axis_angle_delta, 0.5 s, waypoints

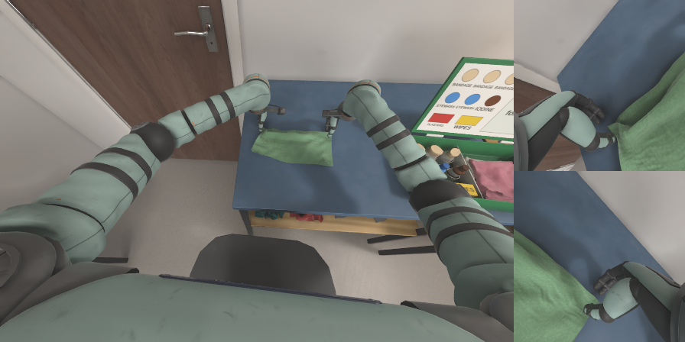R 590 -212 838, -21 2 -98, 98 -5 -21, 27, tips 13 19 104, 18 59 105, 3 59 105. L 595 44 837, -21 0 -98, -98 -2 21, 28, tips 13 -19 105, 18 -60 105, 4 -59 105. Base. Head 6 54. Camera 134 7 1341, 46 6 -88, 10 -99 -1

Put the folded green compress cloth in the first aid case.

right position: 0.2 0.0 0.5; rotation: -0.44 0.89 0.09 0.3; gripper: 2.6; thumb: 0.0 0.1 0.0; index: 0.0 -0.1 0.0; middle: 0.0 0.1 0.0
left position: 1.3 0.2 0.5; rotation: 0.02 -1.00 -0.08 0.1; gripper: 2.6; thumb: 0.0 0.0 0.0; index: 0.0 0.1 0.0; middle: 0.0 0.0 0.0
base: 0.0 0.0 0.0
